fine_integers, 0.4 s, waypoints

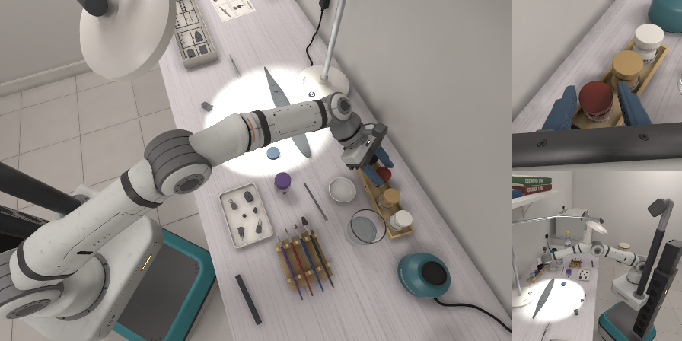R 658 578 68, 79 -13 -60, -18 -98 -2, 47. Camera 515 190 718, -23 36 -91, 90 43 -6
65838,57848,6750,27431,-2594,13779,4728

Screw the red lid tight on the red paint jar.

65935,58038,6709,27756,-1715,13927,4728
